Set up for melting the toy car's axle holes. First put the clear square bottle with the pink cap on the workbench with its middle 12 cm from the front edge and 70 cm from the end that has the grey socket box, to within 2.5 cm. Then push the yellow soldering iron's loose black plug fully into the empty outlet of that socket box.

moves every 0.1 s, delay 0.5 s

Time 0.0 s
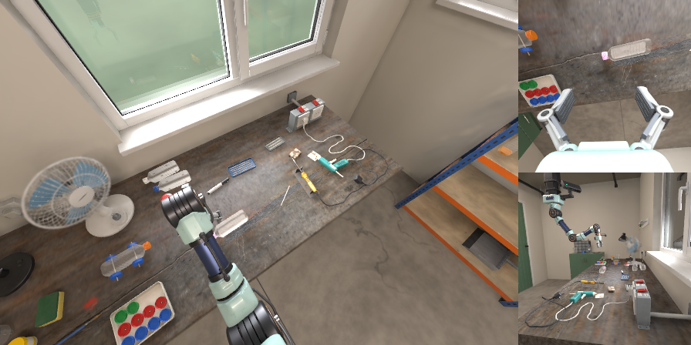C558 R454661296492599512590502544096e499631230

hold
B500498501
B500494504
B501487508
B501480513
B501474517
B501468521
B502463524
B503457527
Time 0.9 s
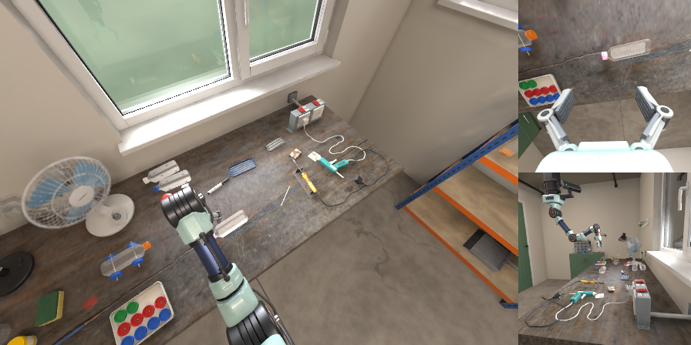C558 R454661296492599512590502544096e499631231

B503451531
B503447534
B503443537
B504438540
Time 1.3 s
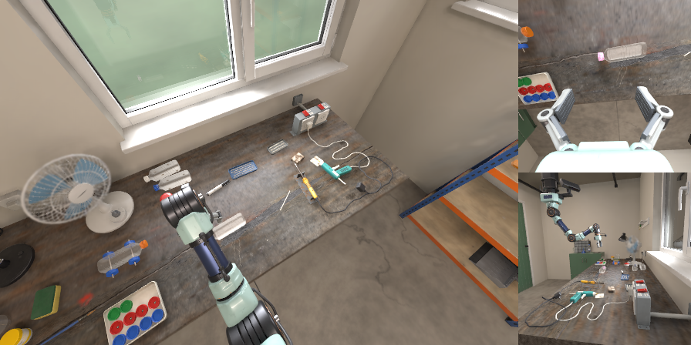C558 R454661296493599512590501544096e499631230

B505434542
B505433543
B505432545
B505429546
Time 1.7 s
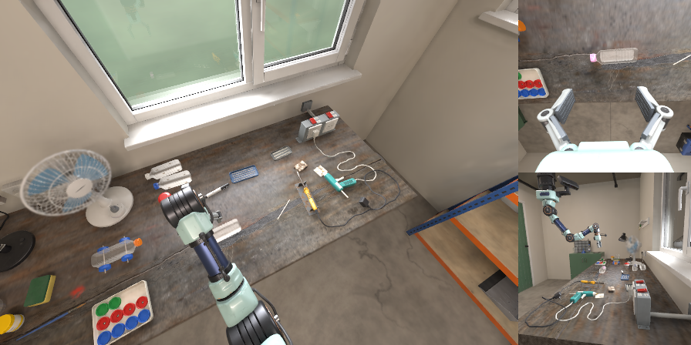C558 R454661296493599512590501544096e499631230

B506426547
B506426547
B506427548
B505425549
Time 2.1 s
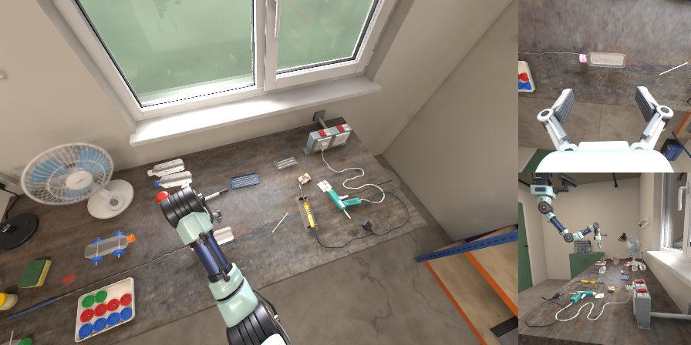C558 R454661296493599512590501544096e499631230

B505427547
B505429546
B505431545
B505433544
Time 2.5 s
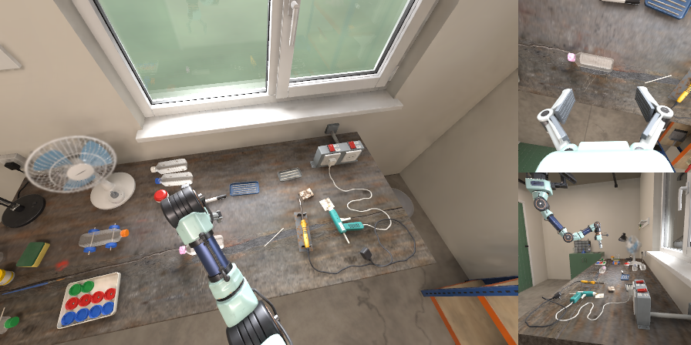C558 R454661296493599512590501544096e499631230

B505435542
B504439539
B503445535
B503449533
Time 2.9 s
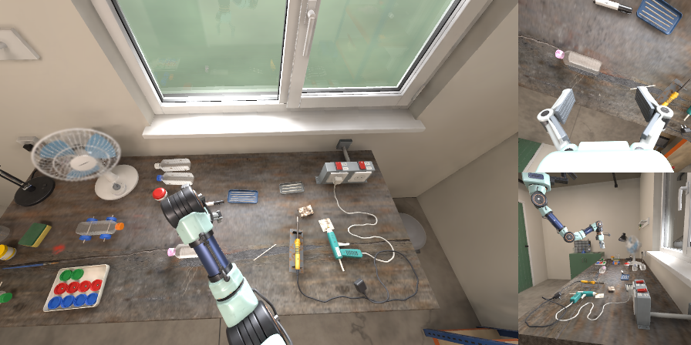C558 R454661296493599512590501544096e499631230

B503453530
B503458527
B502465523
B501471519
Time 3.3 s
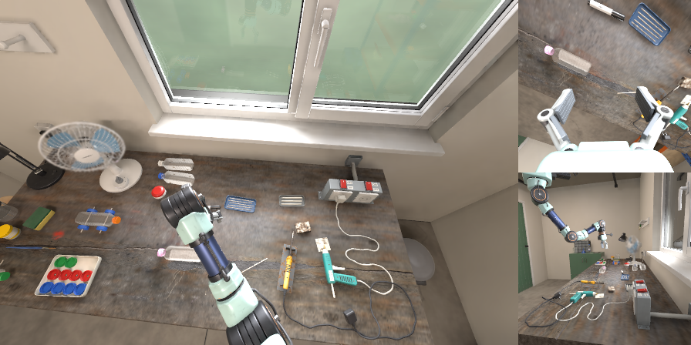C558 R454661296493599512590501544096e499631230

B501477515
B501483511
B500490506
hold
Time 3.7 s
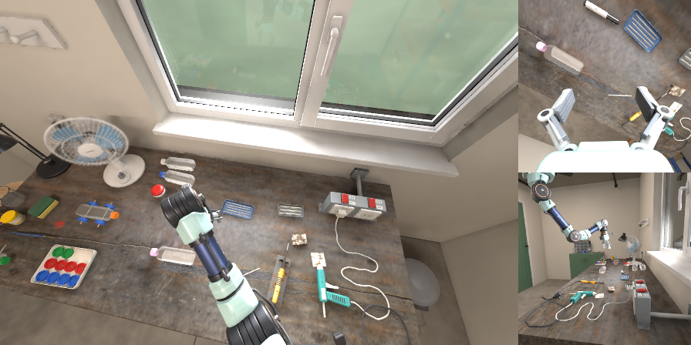C558 R454661296493599512590501544096e499631230

hold
hold
hold
hold
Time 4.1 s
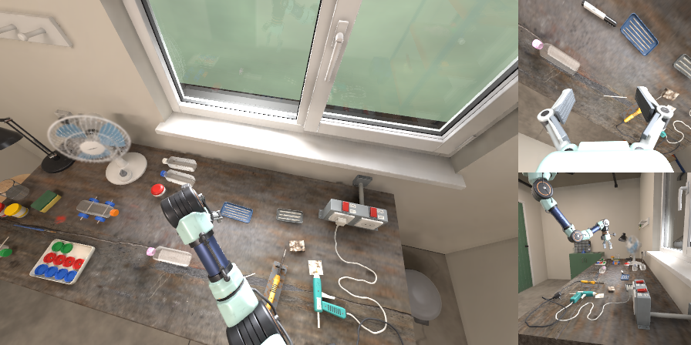C558 R454661296493599512590501544096e499631230

R496503498499506502500
R491507497497513504500
R486511495496521506500
R483513494495526507500
R481515492494528508500
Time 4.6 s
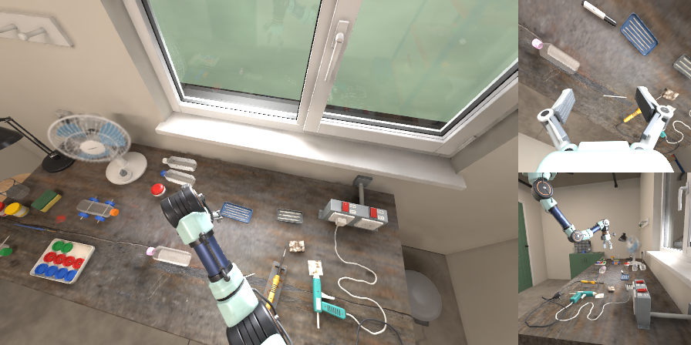C558 R454661296492599512590502544096e499631230

R481515492494528508500
R482514492493529508500
R483514492493529509500
R483514493493528509500
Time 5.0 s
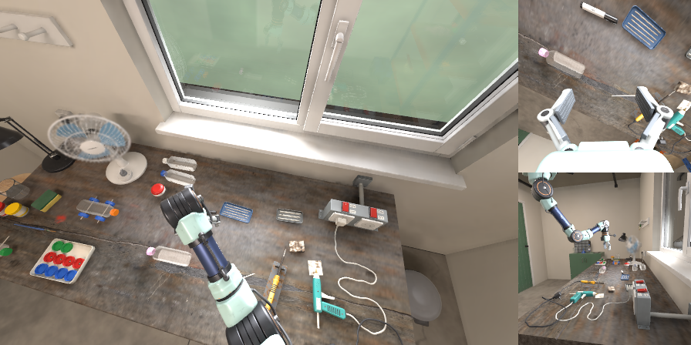C558 R450664294489599510597509522096e498632230

R483514493492528509500
R483513494492529509500
R484513493492528509500
R484513492491528509500
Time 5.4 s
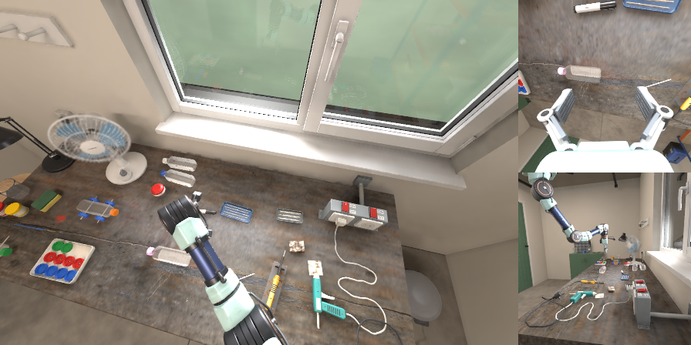C558 R442671291481598506595520478096e498632228

R484512493491527509500
R484513494490527510500
R484513494490527510500
R485512494489527510500
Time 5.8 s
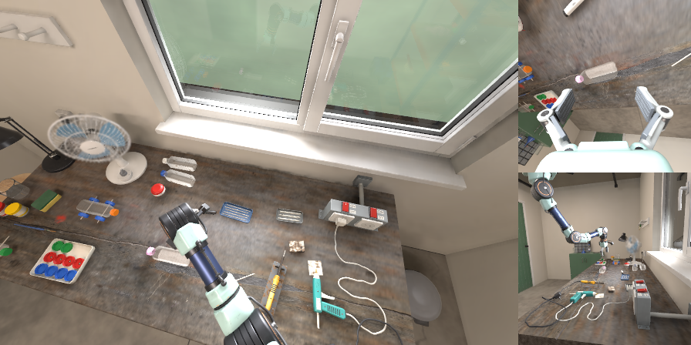C558 R434677288471596505574526439096e498634226

R484512493489527511500
R485511494489526511500
R485512494488525511500
R489509496491520509500
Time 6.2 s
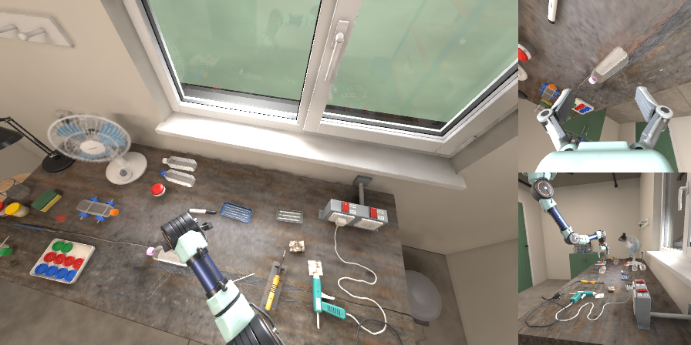C558 R427682285461592505540522411096e499635223

R492506497494514507500
R496503498497507504500
hold
R500500500
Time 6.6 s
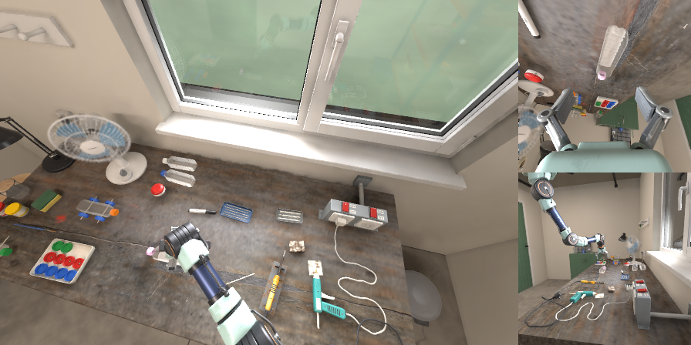C558 R421687282450586508500509400096e500637220

R500500500500500500500
hold
hold
R500501501
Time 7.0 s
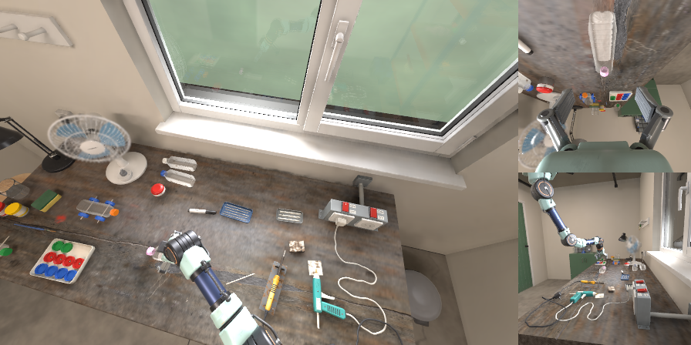C558 R418690281445583510482500402096e501638218

R500505501e500505500
R500513500e500513500
R500521499e500520500
R500525500e500521500
R500525500e500521500
R500522500e500521500
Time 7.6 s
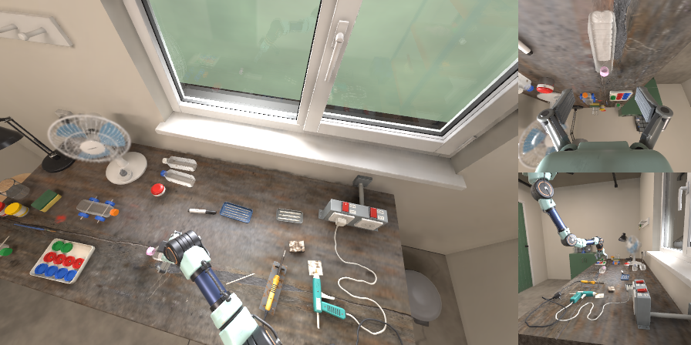C558 R418690282445583510482500402096e501638219

R500516500e501522500
R500507500e501515500
hold
R500500500
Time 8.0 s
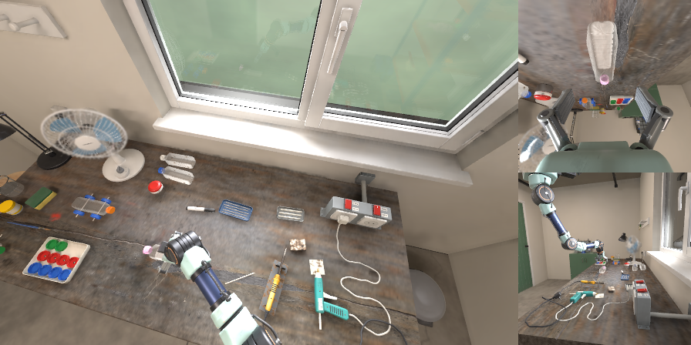C558 R418691281445583510482500402096e501638219

hold
hold
R494511502500500500495
R486522504500501500482
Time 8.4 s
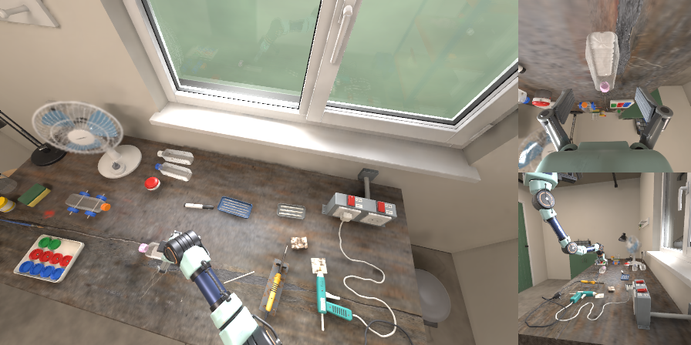C558 R418689281445583510482500402096e501638218

R479530505
R476535505500501500481
R480530505
R486520503501500500478
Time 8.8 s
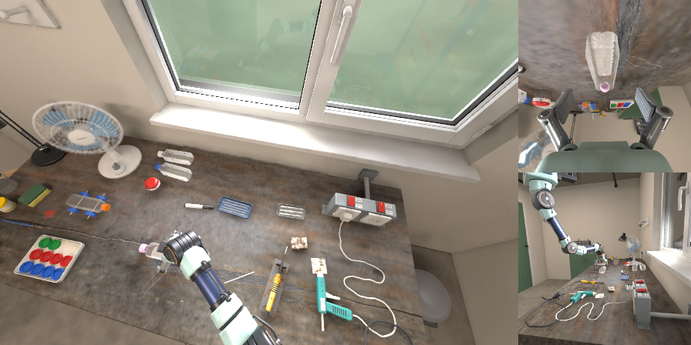C558 R417691282445583510482500402096e500637219

R494510501
hold
hold
hold
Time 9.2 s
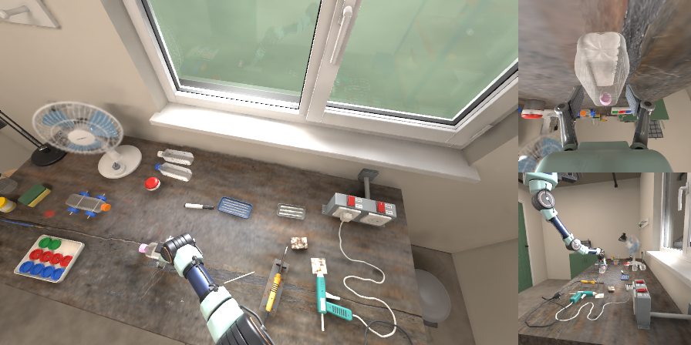C558 R408705284445583510481499402070e490629227

hold
R500499500500500500496
R503489497
R507478495
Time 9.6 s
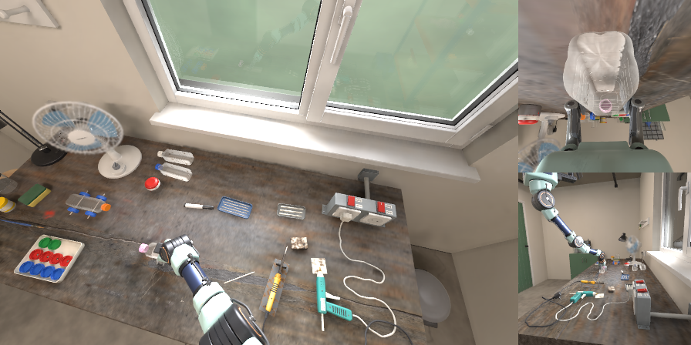C558 R406707284445583511481500402051e487627229

R509474493
R507477494
R504485496
hold
hold
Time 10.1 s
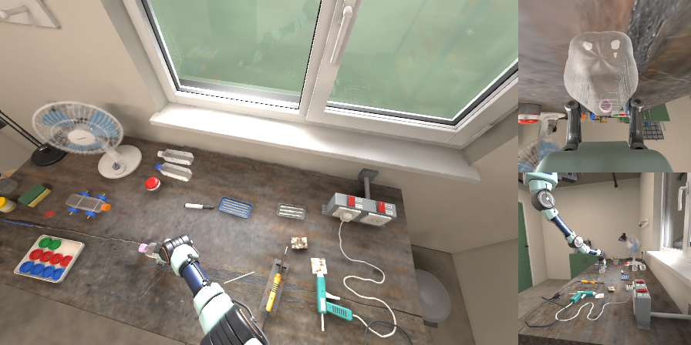C558 R407704283445583511481500402050e491631225

hold
R510499493
R521499484
R534501474
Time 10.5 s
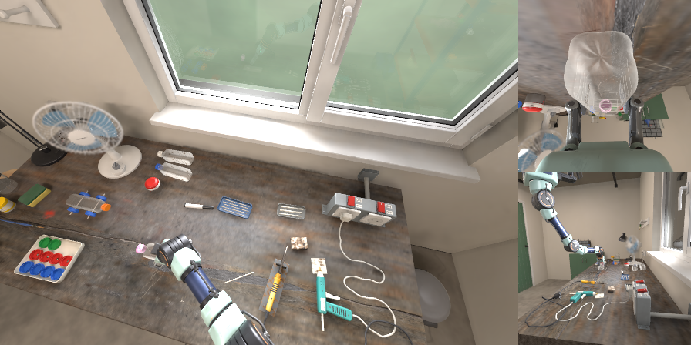C558 R410696281445583511481500402050e495634221

R540500470
R545500466
R545500466
R544500466
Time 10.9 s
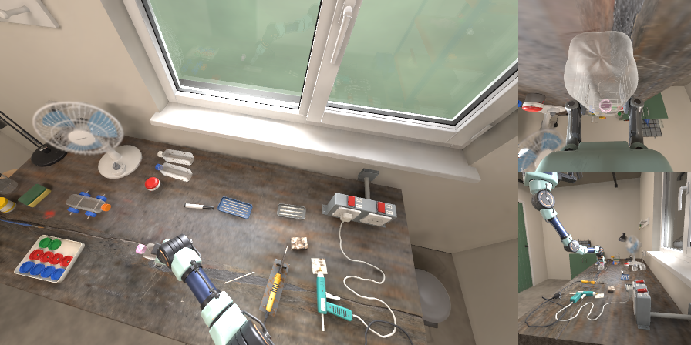C558 R413696279445583511481500402050e499638218

R545500465
R546501465
R545500466
R545501466
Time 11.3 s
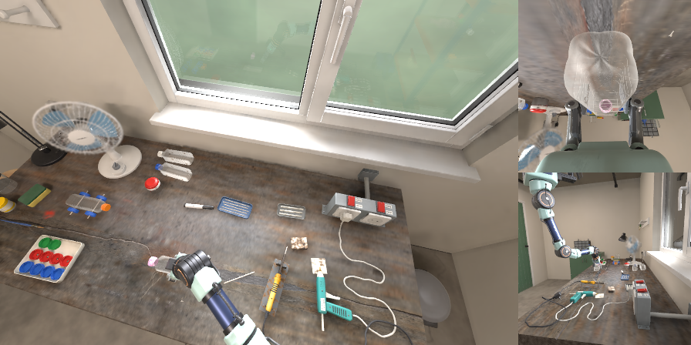C558 R430695266445583511481501402050e516646202

R542505468
R529519477
R515531488
R506530496
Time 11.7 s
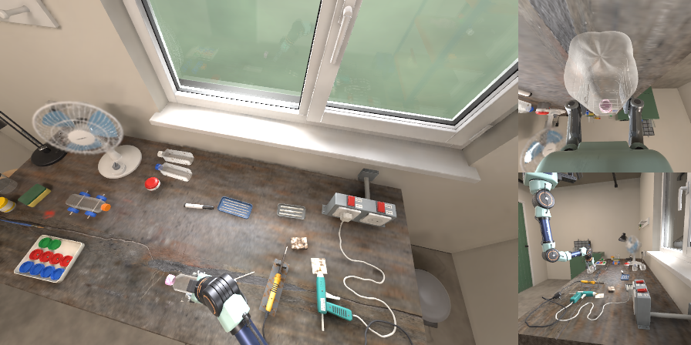C558 R449695252445583511481500402050e531648184

R502519499500500500523
R501509500
hold
R500500500
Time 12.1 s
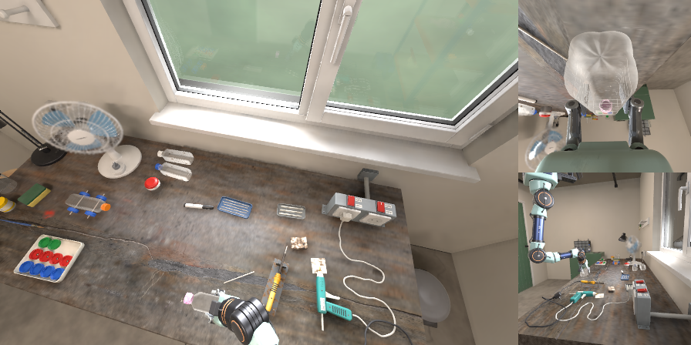C558 R464700241445583511481500402050e539645172

hold
hold
hold
hold
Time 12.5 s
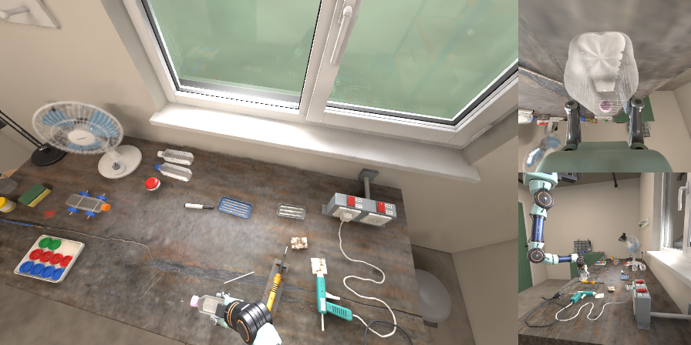C558 R465707240444583510481500402060e539646172

R500488500
R501475500500501500500
R507464498499506501500
R514459495498512503495
R524467491495520506500
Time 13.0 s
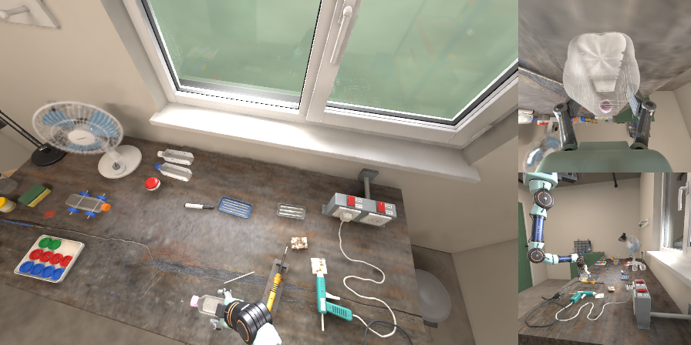C558 R465707240445583510481500402073e539646172

R531480490493528508492
R534489489491532508500
R533491489490533508500
R531493490490532508497
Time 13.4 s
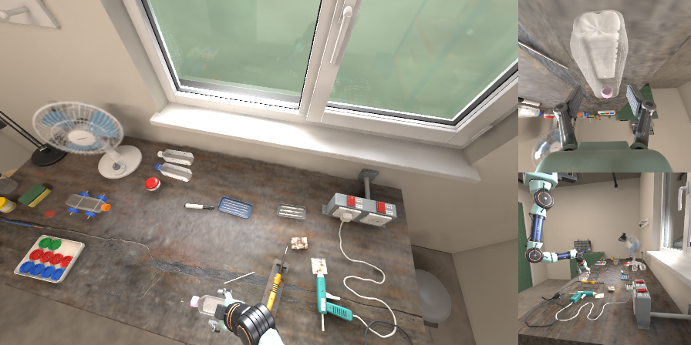C558 R468693240444582514473498404073e542644167

R530495491489532508495
R530496491488533508500
R529497491488533509500
R527498491489532508500
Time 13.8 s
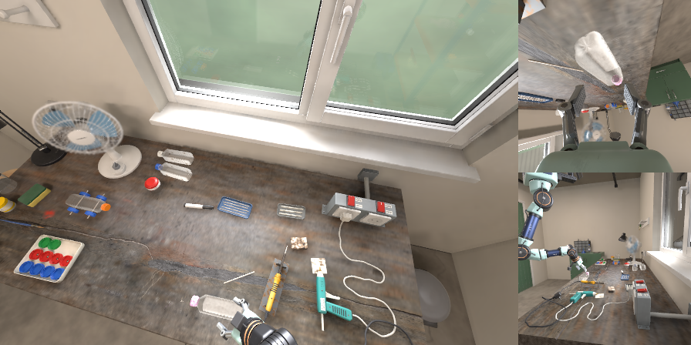C558 R481687235445578529436482425065e547637150

R527499491489532508496
R527499492489531508500
R526500492488532509500
R527501492488533508500
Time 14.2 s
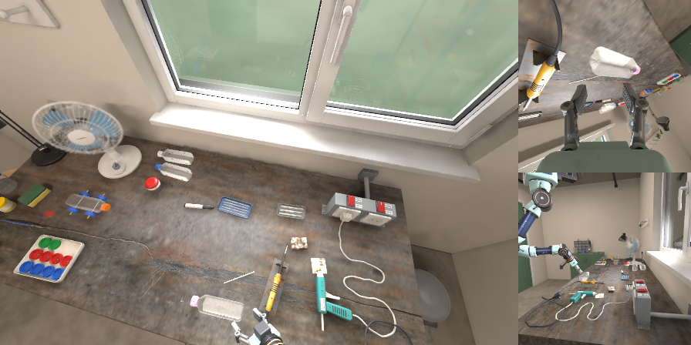C558 R494685232451578540413463466060e544629136

R526501492489532508500
R527502492490532508500
R526502492490532508500
R527502492490532507500
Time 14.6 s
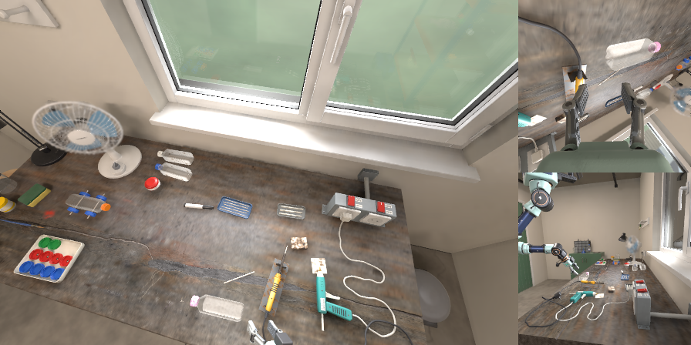C558 R505684228462580547415450515056e533622126

R526502492490532507500
R527503491490533507500
R526504492490533507500
R527504491490533507500
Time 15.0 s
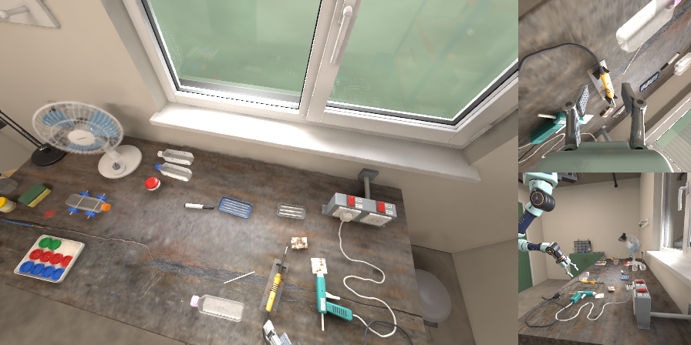C558 R516684225474583549439447558056e509618125

R527503491491533507500
R526503491491532506500
R527504490491533506500
R527504490491533507500
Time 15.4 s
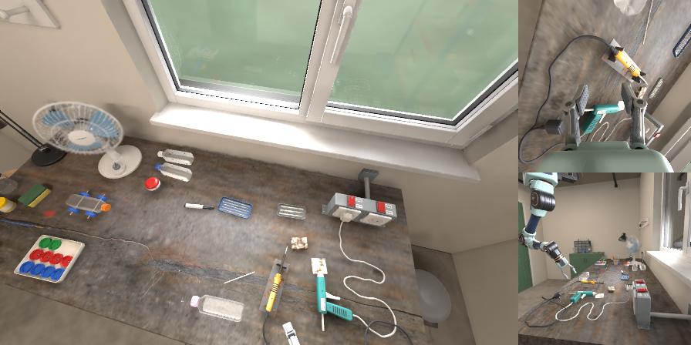C558 R526685222488588546480452585056e487618136

R525504491492533507500
R526504490492533507500
R525504490492533508500
R526504491492533508500
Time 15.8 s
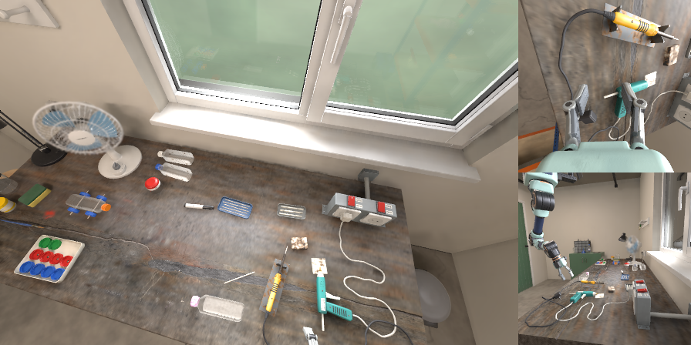C558 R537687218499593538528464589056e479621148

R527504491492533508500
R527503491492532509500
R527503491493531509500
R522503492494525507500
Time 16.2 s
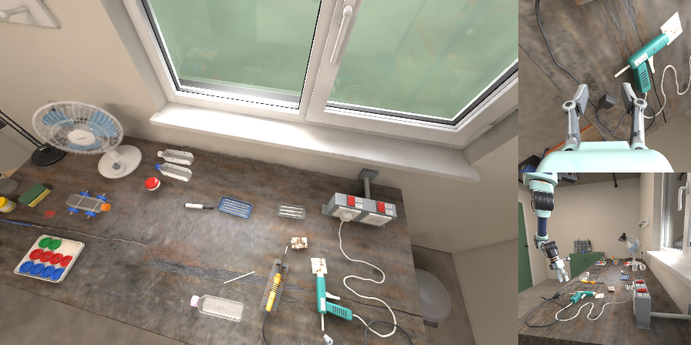C558 R547688214504596527570478568056e480628159

R516502494495518505500
R509501497497509503500
R503500499499503501500
hold
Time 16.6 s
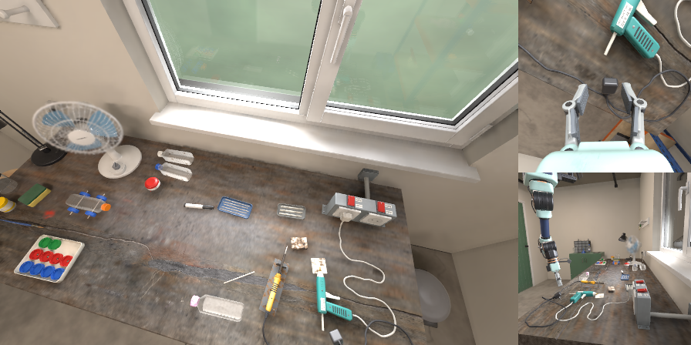C558 R559690211501599515596494529056e488636170

hold
hold
hold
hold
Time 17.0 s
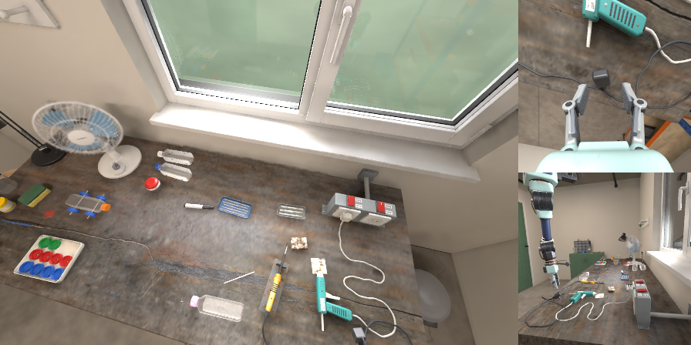C558 R563690209498599511599500512056e493640174

R499504499497497499500
R498509499494493499496
R497514499493491499500
R497517499493491498500
R498519499495494499500
R499519499497497500500
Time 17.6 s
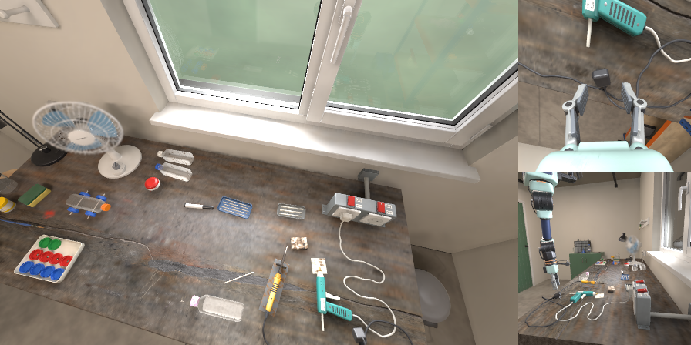C558 R563691209499600509599500514056e493639173

R500517500
R499514500
R500509500
hold
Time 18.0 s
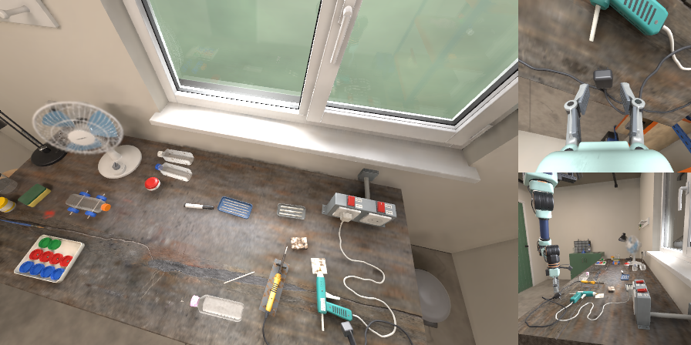C558 R562698208500600499597500525052e496640169

hold
R500499500500500500460
R500500500500500500460
R500500500500500500460
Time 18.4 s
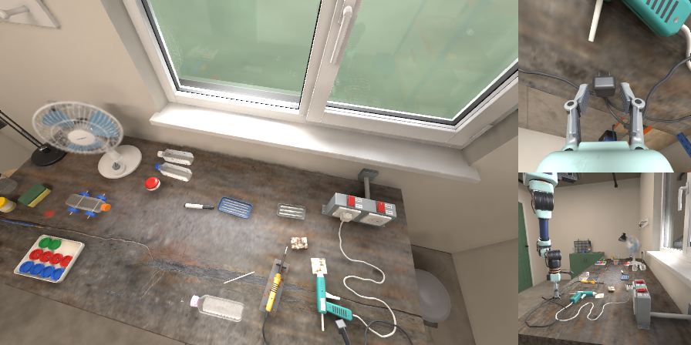C558 R562704208500600498597501526052e497640169

R500500500500500500460
R500500500500500500490
R500500500500500500490
R500498500500500500490
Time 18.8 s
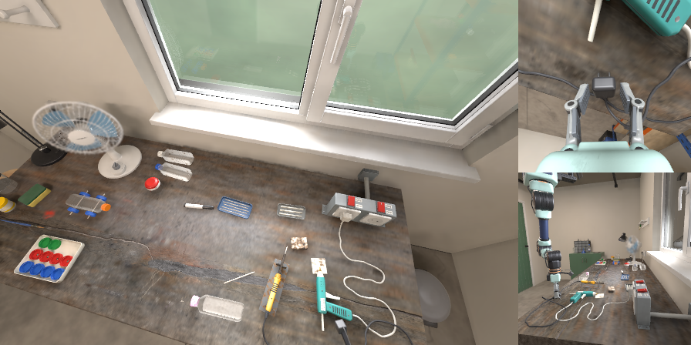C558 R562704208500600499597500526043e497640169

R500489500
R500480500
R500476500
R500478500
